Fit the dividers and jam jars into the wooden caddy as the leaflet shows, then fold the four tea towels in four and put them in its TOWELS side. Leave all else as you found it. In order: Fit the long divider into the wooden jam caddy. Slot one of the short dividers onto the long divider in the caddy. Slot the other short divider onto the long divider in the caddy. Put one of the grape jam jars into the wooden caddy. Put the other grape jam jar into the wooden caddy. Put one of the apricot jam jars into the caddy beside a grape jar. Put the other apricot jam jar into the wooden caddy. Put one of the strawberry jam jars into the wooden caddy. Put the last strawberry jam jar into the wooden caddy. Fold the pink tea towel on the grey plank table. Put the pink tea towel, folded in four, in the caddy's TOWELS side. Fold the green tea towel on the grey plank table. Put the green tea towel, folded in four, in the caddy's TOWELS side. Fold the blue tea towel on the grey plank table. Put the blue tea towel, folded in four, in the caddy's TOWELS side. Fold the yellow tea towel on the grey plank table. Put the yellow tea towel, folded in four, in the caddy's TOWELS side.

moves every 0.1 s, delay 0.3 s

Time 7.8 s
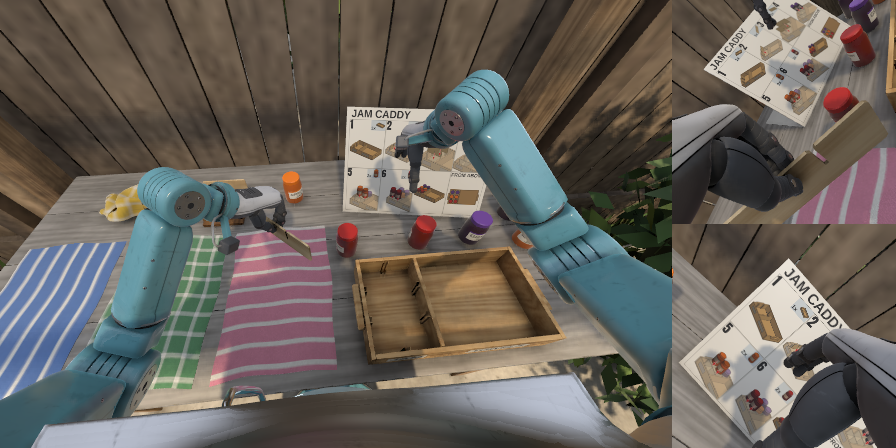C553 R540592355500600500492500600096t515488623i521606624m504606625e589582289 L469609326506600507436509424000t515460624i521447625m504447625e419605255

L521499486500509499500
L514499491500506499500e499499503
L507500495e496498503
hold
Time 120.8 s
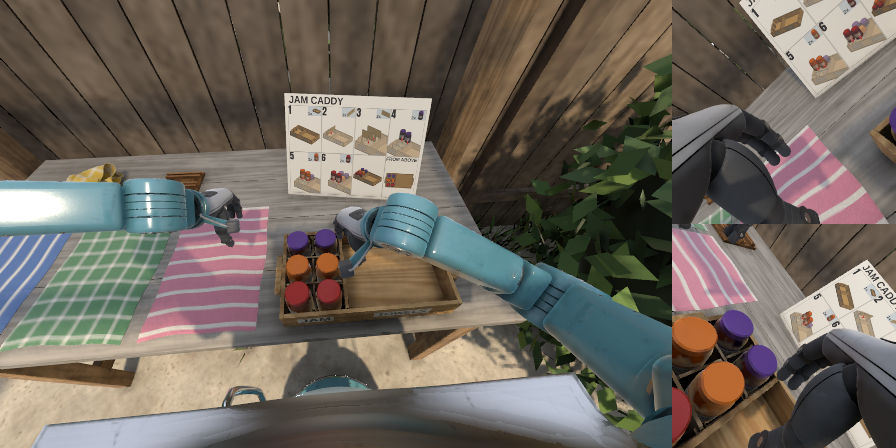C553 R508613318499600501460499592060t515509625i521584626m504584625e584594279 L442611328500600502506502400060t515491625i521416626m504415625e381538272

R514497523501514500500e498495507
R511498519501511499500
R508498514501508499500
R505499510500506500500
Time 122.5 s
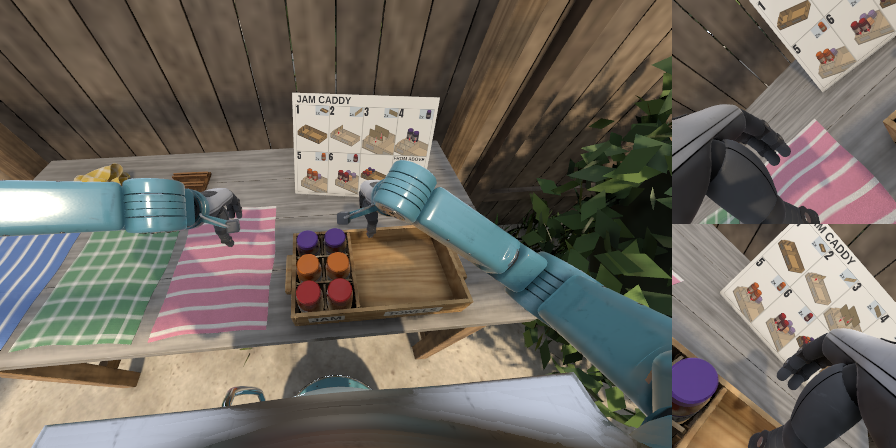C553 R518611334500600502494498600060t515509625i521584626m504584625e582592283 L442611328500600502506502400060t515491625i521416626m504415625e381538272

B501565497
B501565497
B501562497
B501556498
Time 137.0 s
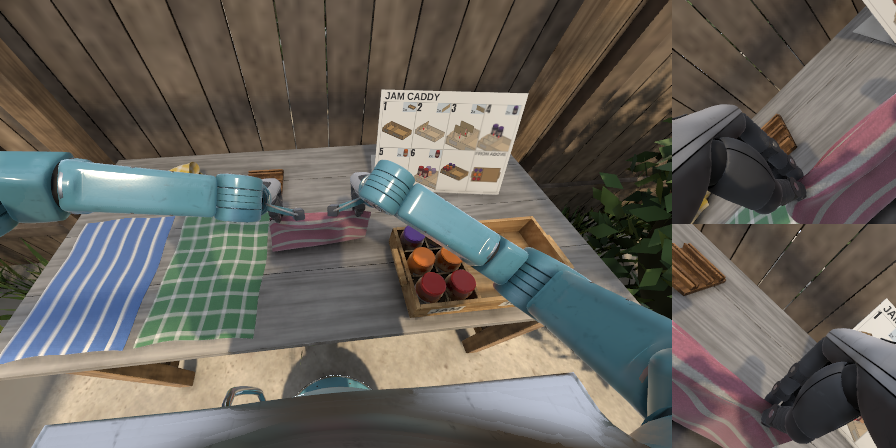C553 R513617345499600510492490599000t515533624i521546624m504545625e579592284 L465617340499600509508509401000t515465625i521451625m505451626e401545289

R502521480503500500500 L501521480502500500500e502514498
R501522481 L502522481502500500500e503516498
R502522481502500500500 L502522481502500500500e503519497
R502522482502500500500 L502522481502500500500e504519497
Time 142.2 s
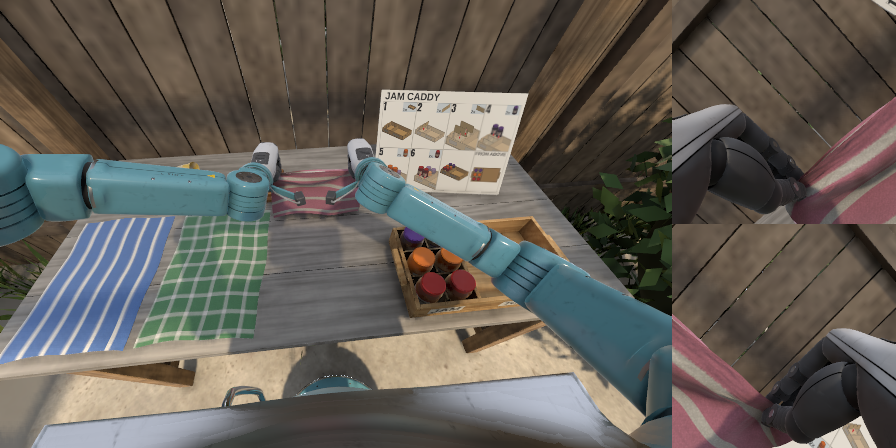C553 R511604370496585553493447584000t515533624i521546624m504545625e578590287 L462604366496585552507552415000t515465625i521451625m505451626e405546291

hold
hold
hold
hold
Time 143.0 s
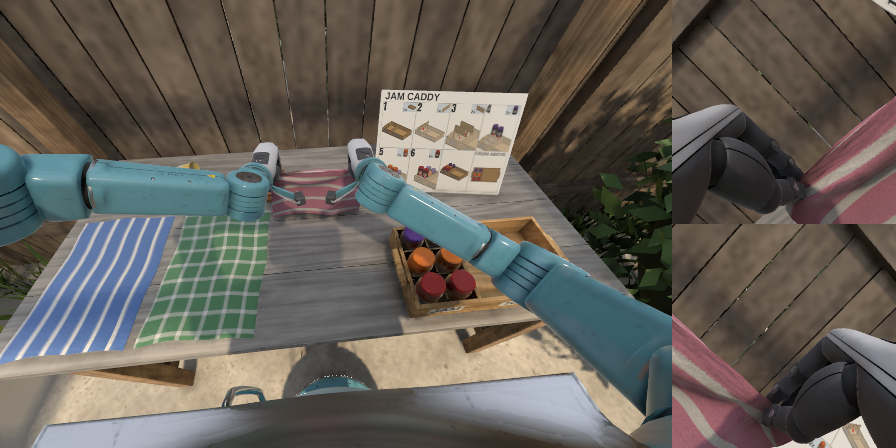C553 R511604370496585553493447584000t515533624i521546624m504545625e578590287 L462604366496585552507552415000t515465625i521451625m505451626e405546291

hold
hold
hold
hold
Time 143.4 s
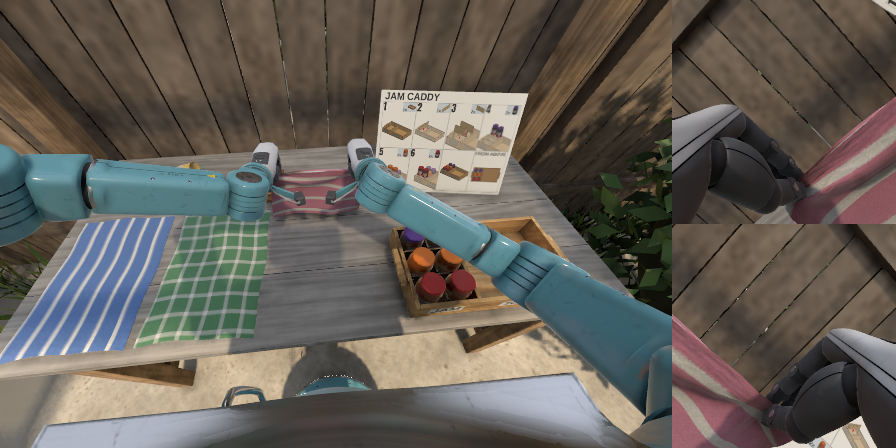C553 R511604370496585553493447584000t515533624i521546624m504545625e578590287 L462604366496585552507552415000t515465625i521451625m505451626e405546291

hold
hold
L500500499
R501502497 L500503497
R501505493 L500505493
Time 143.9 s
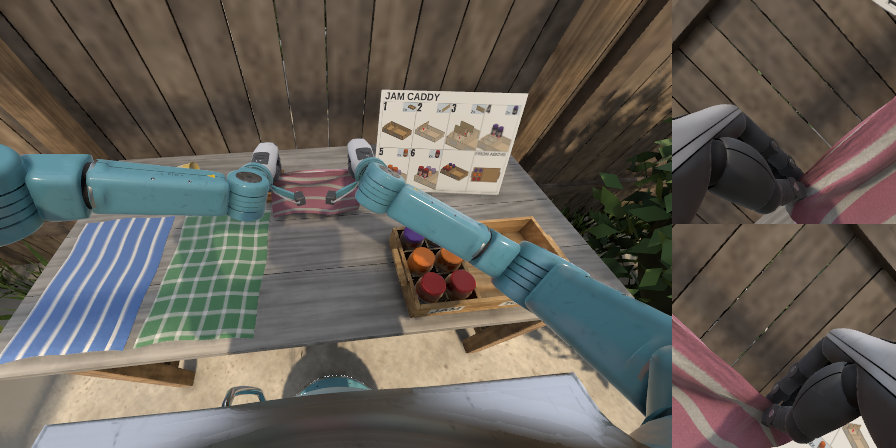C553 R511604370496585553493447584000t515533624i521546624m504545625e578590287 L462604366496585552507552415000t515465625i521451625m505451626e405546291

R501509488 L501509488
R501512483 L501512484501500500500
R502515480 L502516480e499509498
R502518478501500500500 L502517478501500500500
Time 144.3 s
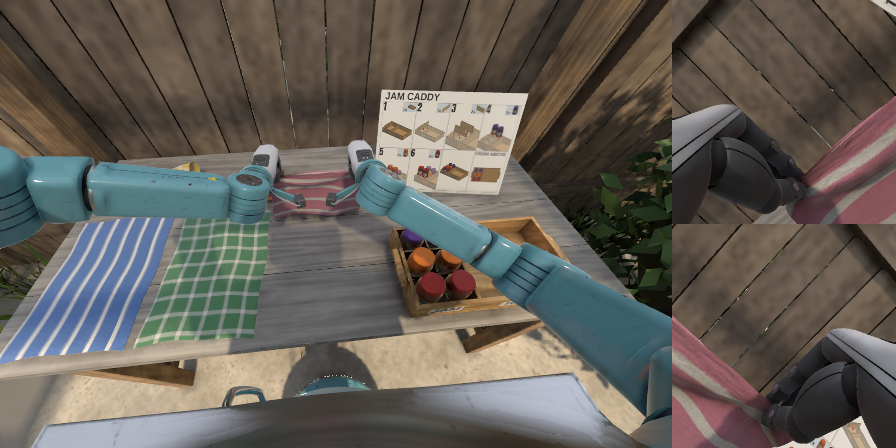C553 R512605369496585553493447584000t515533624i521546624m504545625e578590286 L462605365496585552507552415000t515465625i521451625m505451626e405547291

R502519478502500500500 L502519478502500501500
R502520478503500500500 L501521478502500501500
R502521479503500500500e508510484 L502521478503500500500
R502521479503500501500e508509484 L502521479503500500500e503516498
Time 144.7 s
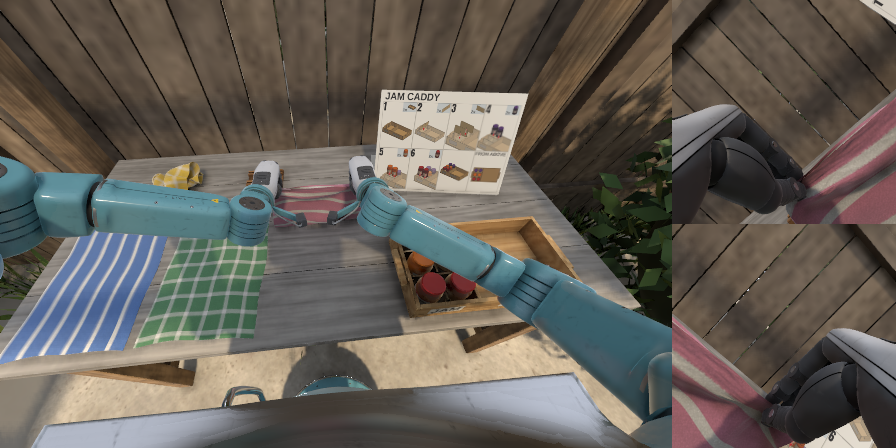C553 R512611361496584553493446584000t515533624i521546624m504545625e581594280 L463610357496584553507554416000t515465625i521451625m505451626e404551290

R502521479 L502521479503500500500
R502521479502500500500 L502521480
R502521479 L502521479
R502521480 L501521479501500501500
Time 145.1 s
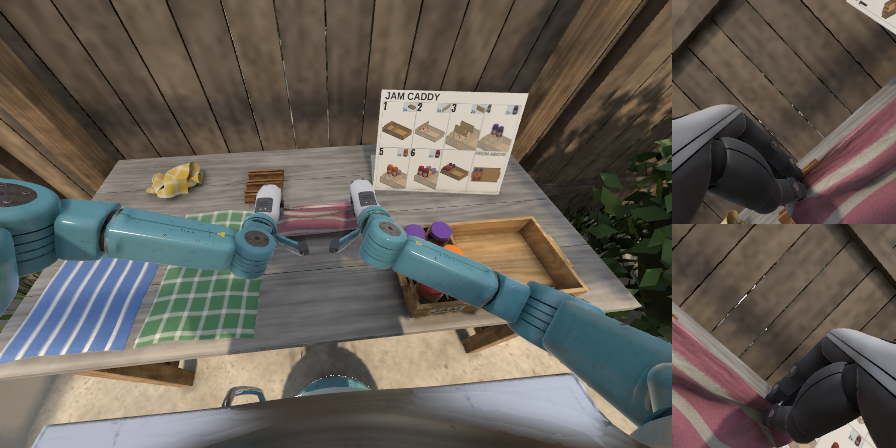C553 R513619352495582557493443582000t515533624i521546624m504545625e584599273 L464619348496582557506557418000t515465625i521451625m505451626e405558288

R502521480 L501521479e506515496
R502521480 L502521480e506514497
R502519482 L502518483e505513496
R501516485 L501516485e503513495
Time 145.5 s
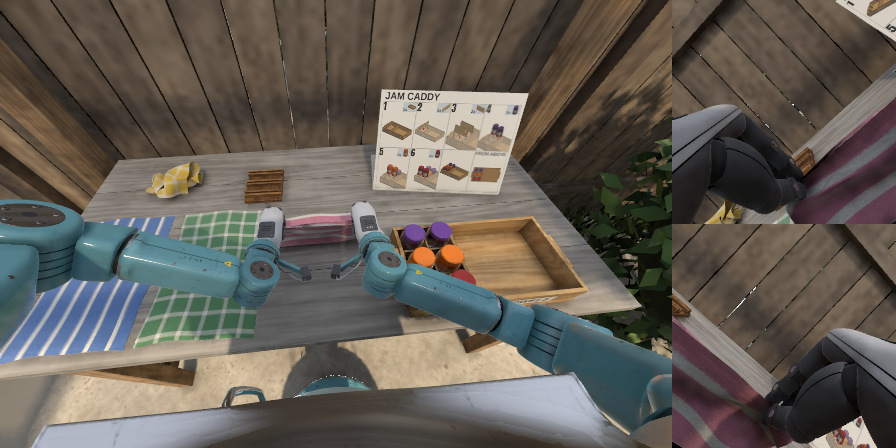C553 R514627344495581558494441581000t515533624i521546624m504545625e585602266 L465627340495581558506558419000t515465625i521451625m505451626e406566286

R501511489 L501511489e501510495
R501508492 L500508492e499510494
R501504496 L500504496
hold
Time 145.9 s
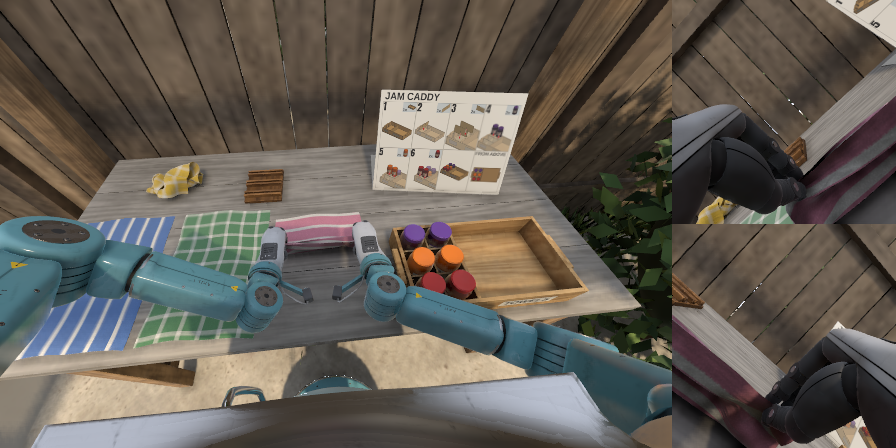C553 R514635336495581558493441581000t515533624i521546624m504545625e586605260 L465635332495581559506559419000t515465625i521451625m505451626e408571285

L500500500
hold
hold
hold
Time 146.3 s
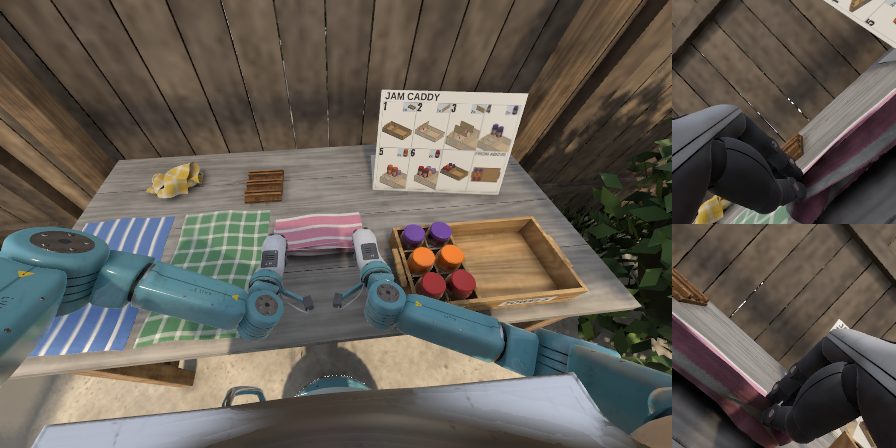C553 R514638334495581558493442581000t515533624i521546624m504545625e586605258 L465637330495581559506559419000t515465625i521451625m505451626e408574283

R500500498 L500500498
R500500494501500500500 L500501494
R501501490 L501501490
R502502486501500500500 L501501486501500500500e498510493
R502502483502500500500 L501502484502500500500e496515488
R501502482 L501503482e495517485
R501502483501500500500 L501501483502500500500e496514486
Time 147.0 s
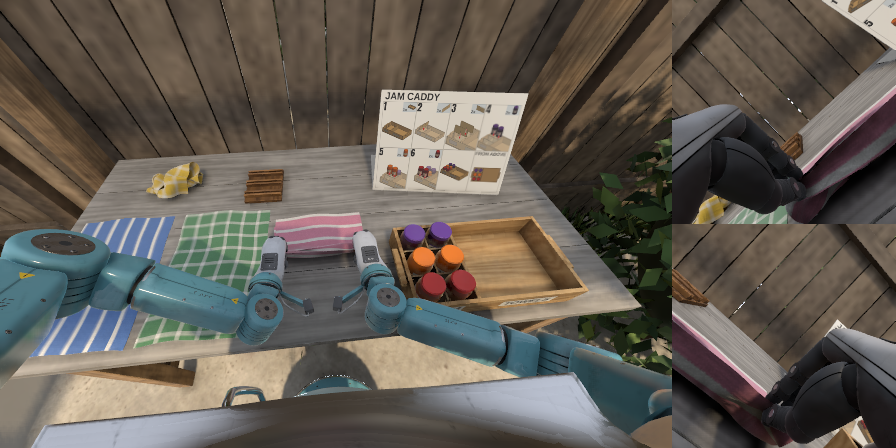C553 R515638332495581559494441580000t515533624i521546624m504545625e587606257 L466638328495581559506559419000t515465625i521451625m505451626e408575283

R501501486501500500500 L501501486e497512489
R501501489 L501501490e498509491
R501501493501500500500 L500501493e498507493
L500501496e499504495
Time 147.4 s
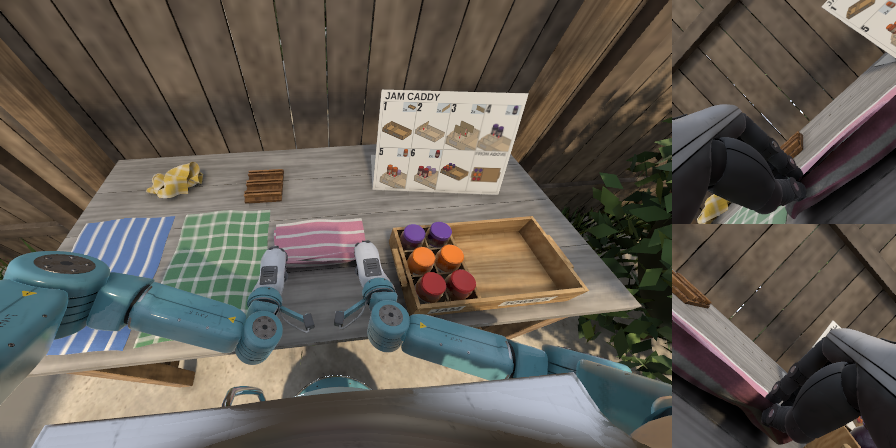C553 R515638325495579560494439579000t515533624i521546624m504545625e589606253 L466638321495580560506561421000t515465625i521451625m505451626e406581277

hold
hold
R500500500
hold
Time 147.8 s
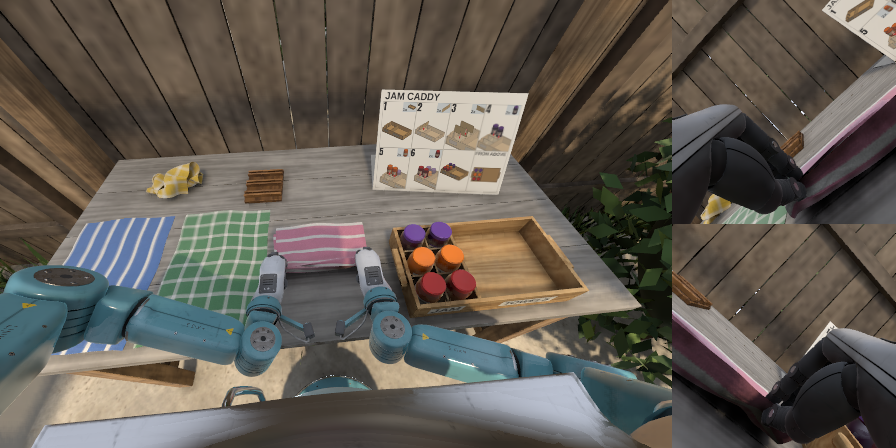C553 R515639322495579561493438578000t515533624i521546624m504545625e589606251 L466639318495579561506561421000t515465625i521451625m505451626e405584274

Rt503529488i498484492m501495496 Lt503468486i497519491m500508495
Rt501510496i500504500m500512501 Lt501490495i500499499m499492499
Rt500487500i501528503m500527502 Lt500515500i500476502m500476501
Rt500478500i500533501m500537502 Lt500523500i501469501m501473501
Rt500473501m500527500 Lt500528500i499473499m501479500
Rt500485500i499516498 Lt500516500i499483498m500486499
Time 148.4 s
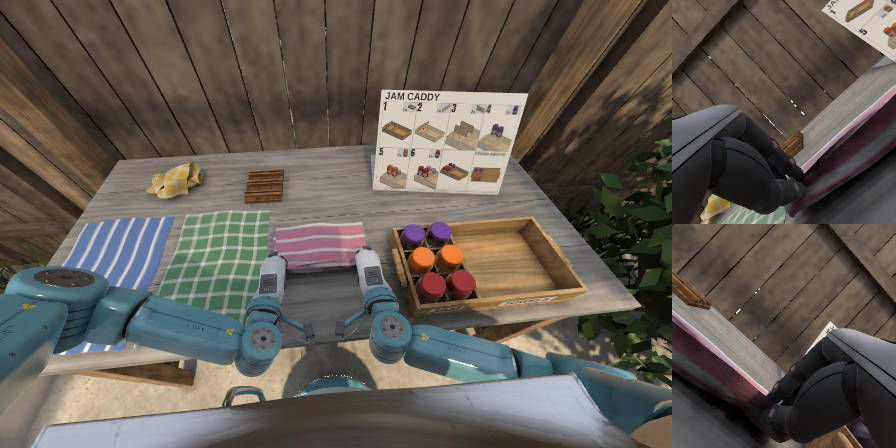C553 R515639322495579561494438578000t515535623i521549625m504550625e589606251 L466639318495579561506561421001t515464624i522450625m504447625e405584274

Rt500495500i500506499 Lt500505499i499493499
Li500497500
hold
hold
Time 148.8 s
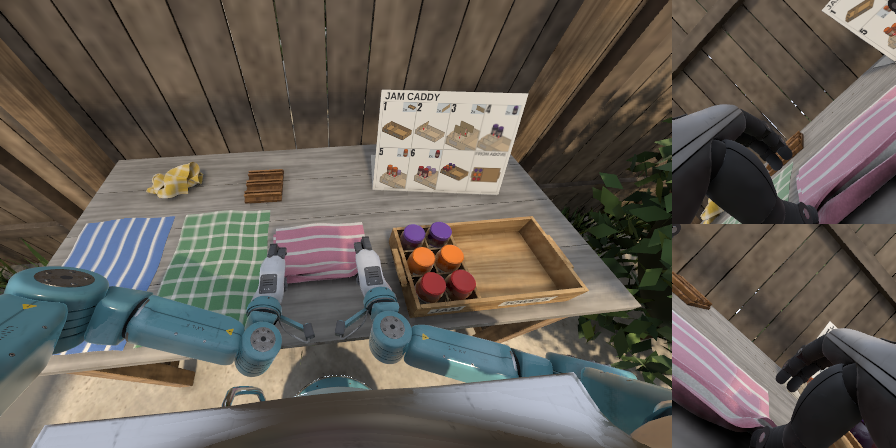C553 R515639322495579562494438578055t515511624i521581625m504582626e589606251 L466639318495579561506561421054t515489624i521419625m504421625e405584274

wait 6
L500499500
R500499499
R500498498499500500500 L500497499
R501497498 L500496498
R501495498499500500500 L500495497499500500500
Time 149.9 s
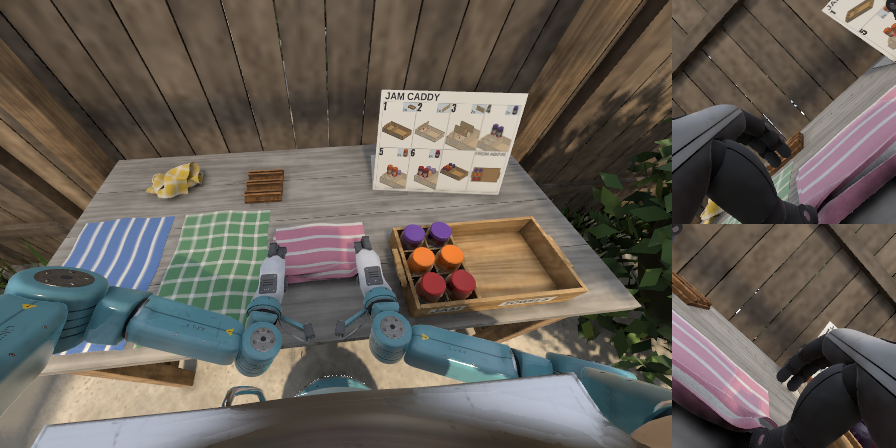C553 R515639322495579562494438578055t515512624i521582625m504582625e589606251 L466639318495579561506561421055t515488624i521418625m504418625e405584274

R500494497498500500500 L500495496498500500500
R500495496 L500495496
R500495497499500500500 L500495497499500500500
R500496498 L500496498
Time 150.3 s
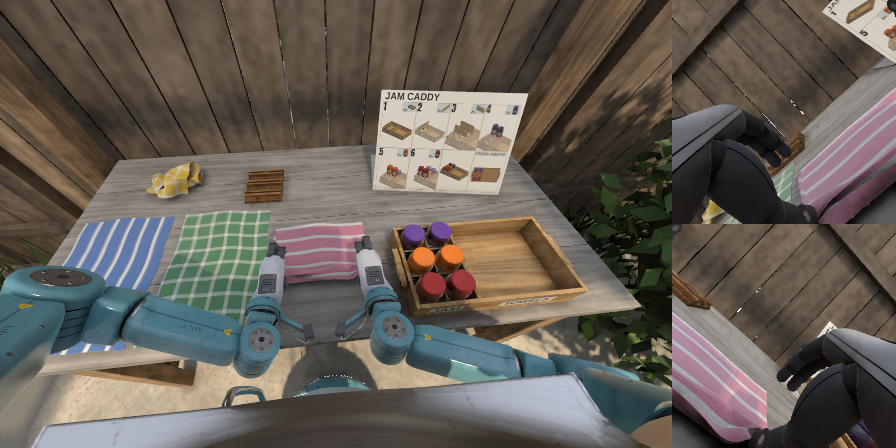C553 R516637321495580560494439579055t515512624i521582625m504582625e590606250 L466637317495580560506560420055t515488624i521418625m504418625e404583274

R500497498499500500500 L500497499499499500500
hold
hold
hold
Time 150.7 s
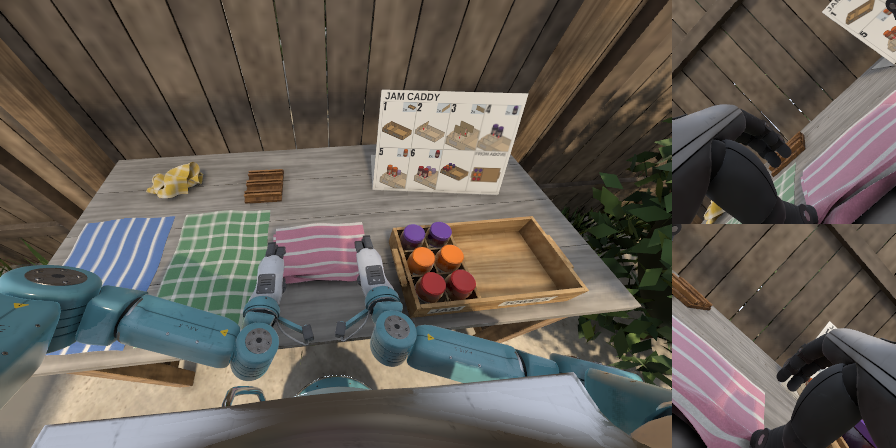C553 R516635320495581559494441580055t515512624i521582625m504582625e590606250 L466635315495581559506559420055t515488624i521418625m504418625e404583274

R500498501499498500500e504497506 L499499502499502500500
R500496501498496499500 L498497504497505500500
R501494501496493498500 L497494507496507500500
R501493502494491498500 L496493508494509501500
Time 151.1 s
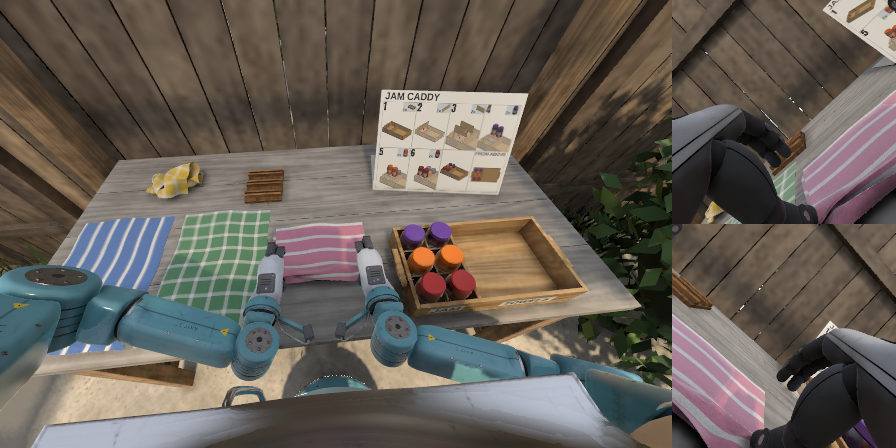C553 R516635319495581558493441581055t515512624i521582625m504582625e590606250 L467635315495581558506559419055t515488624i521418625m504418625e404583274

R501492503493489498500 L495491511493511501500e480471504
R501491503492487498500 L494491513492513501500e478467503
R501490503491486498500 L493490513491514501500e478466500
R501490503491486498500 L493490512491514501500e480467498
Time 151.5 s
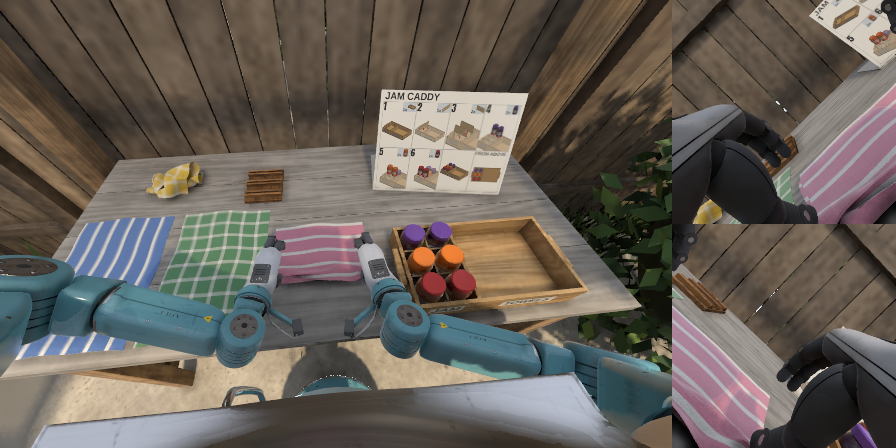C553 R516633320491585552483447583055t515512624i521582625m504582625e595603254 L465633318500585553497553415055t515488624i521418625m504418625e398577275

R501490503492487497500 L494490513491513501500
R500491503492487497500 L495491513491513501500
R497493502493486497500 L498493513493514502500
R494496502495485497500 L502496512494515502500
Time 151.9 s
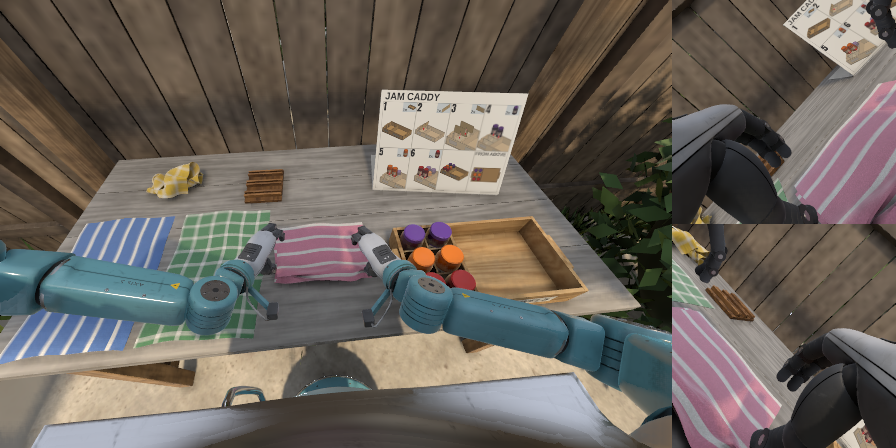C553 R516629320485591539465458584055t515512624i521582625m504582625e602595261 L463629323508591541479542412055t515488624i521418625m504418625e390563275

R491500501496485497500 L506500511496515503500
R489503501497485496500 L508502511497515503500
R488504500497485496500 L509503511497516503500e510485513
R487503501497484496500 L509503512497516503500
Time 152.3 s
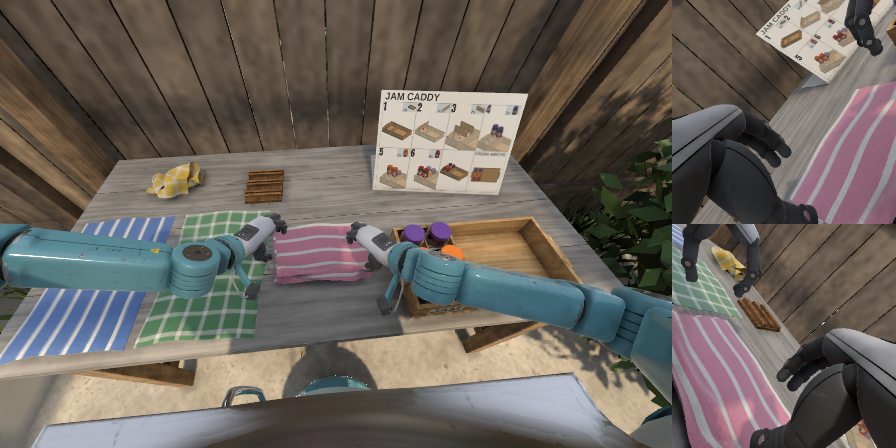C553 R514627321483594528447467578055t515512624i521582625m504582625e606588268 L463627328512595530460532414055t515488624i521418625m504418625e386553276

R487503501497484496500 L509503511497515504500
R487503501498485496500 L510503511497515504500
R487503500498485497500e492484521 L510503511497515503500
R488503500497485497500 L509503511497515503500
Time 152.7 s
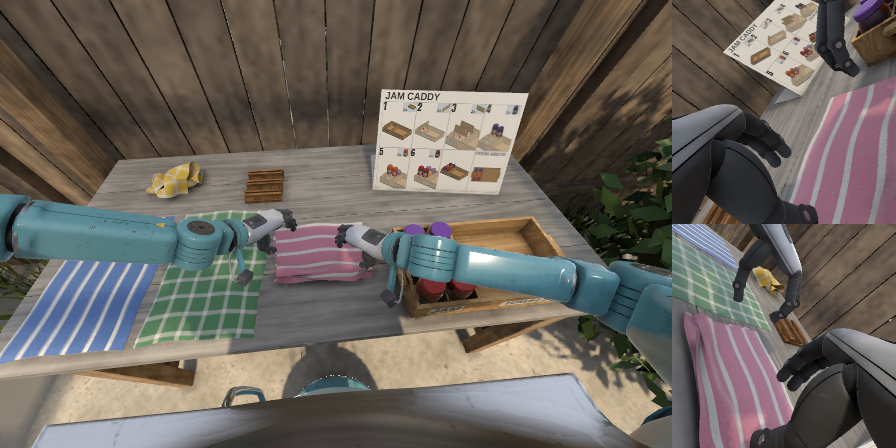C553 R509628321483597520429474565055t515512624i521582625m504582625e605583275 L467628332513596523440526424055t515488624i521418625m504418625e390547280

R488503500497484496500 L509504511497515504500
R487504500497484496500 L509504511497515504500
R487504500498485496500 L509503511497515503500
R487503500498485496500 L509503511497516503500
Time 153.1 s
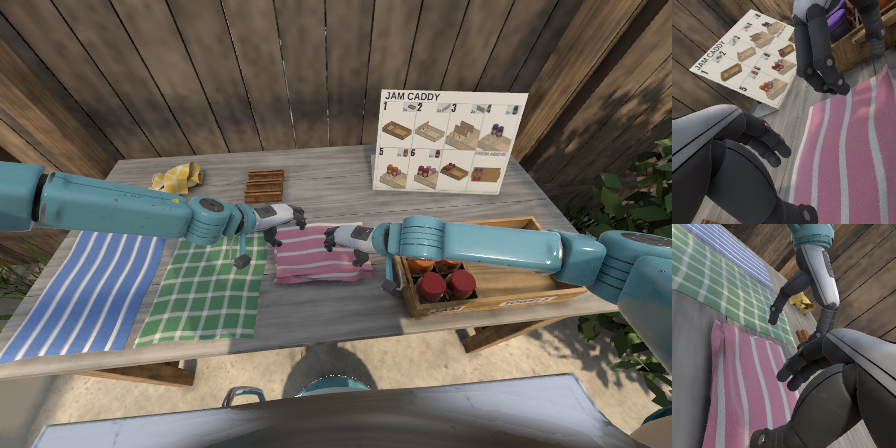C553 R504629321485598513415480549055t515512624i521582625m504582625e602576284 L471629336513598516424520438055t515488624i521418625m504418625e397541286

R487503500497485496500 L510503511497516504500
R487503501497485496500 L510503511497515504500
R487503501497484496500 L510503511497515503500
R487504500498484496500 L510505511497515503500
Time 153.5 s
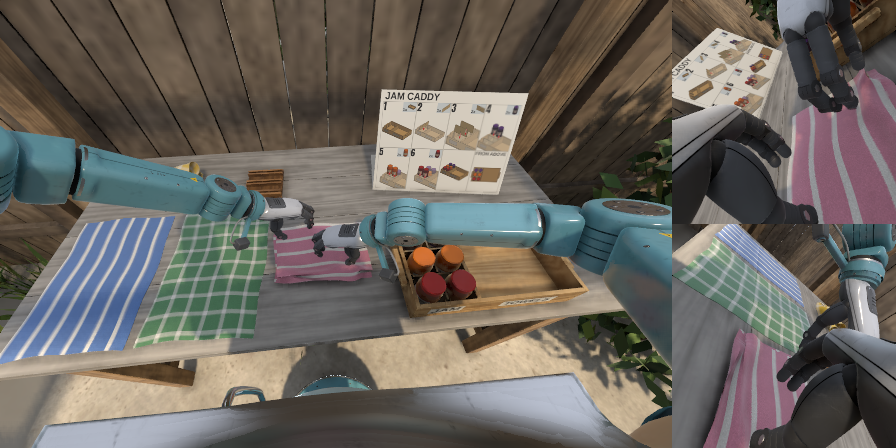C553 R499631320488599507405487529055t515512624i521582625m504582625e596570292 L474631341511599509411514456055t515488624i521418625m504418625e407538292

R486509500498486496500 L511510510497514504500e526518507
R486515499498487497500 L513515507498513504500e524526505
R486520499499490497500 L513520504499510503500e522529502
R487522498500492497500 L512522503500507502500e521528500
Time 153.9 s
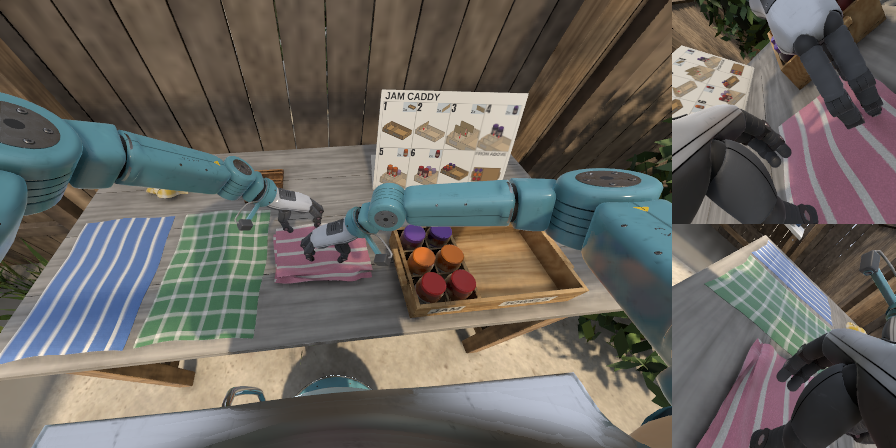C553 R493633321493600502401493508055t515512624i521582625m504582625e587563300 L478633345507600503403507477055t515488624i521418625m504418625e419539297

R490519498500495498500 L509519501500505502500e516524499
R493515499500497499500 L507515500500503502500e511518499
R497512500 L504513500
R499512500 L501513500
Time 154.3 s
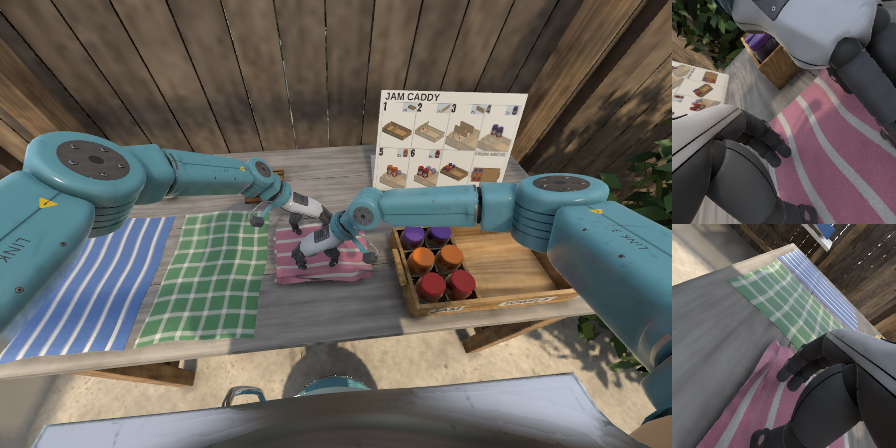C553 R488641320498600500400498494055t515512624i521582625m504582625e576567302 L483641347503600500401503490055t515488624i521418625m504418625e428551298

R500508500
L500503500
hold
Lt500500501
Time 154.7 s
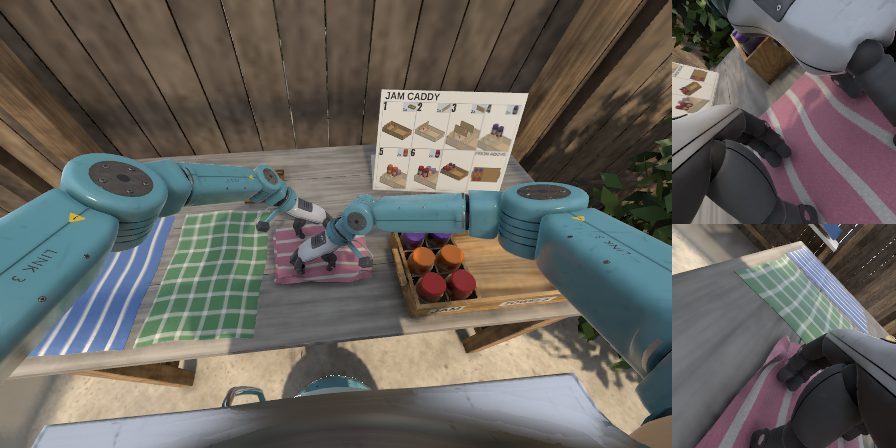C553 R487646320498600500400498492056t515512624i521582625m504582625e573571301 L484646347501600500400501492055t515488624i521418625m504418625e432557297

hold
Rt500507500i500495500m500495500 Lt500494500i500505500m500505500
Lt500495500
Ri500495500m500495500 Li500505500m500505500
Rt500505500i500495500m500495500 Lt500496500i500505500m500505500
Ri500495500m500495500 Lt500496500i500505500m500505500
